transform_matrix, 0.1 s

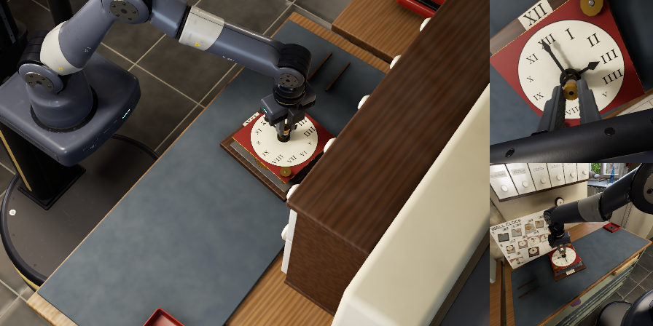R 564 211 114, 0 0 -100, 40 91 1, 18. Base. Camera 991 -561 1478, -28 41 -87, 81 59 1
matrix: -0.915 0.404 0.004 0.564 0.404 0.915 0.004 0.211 -0.002 0.006 -1.000 0.114; gripper: 0.018
base: 0.000 0.000 0.000

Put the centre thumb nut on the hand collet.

matrix: -0.590 0.807 -0.003 0.564 0.807 0.590 0.004 0.211 0.005 0.000 -1.000 0.113; gripper: 0.012
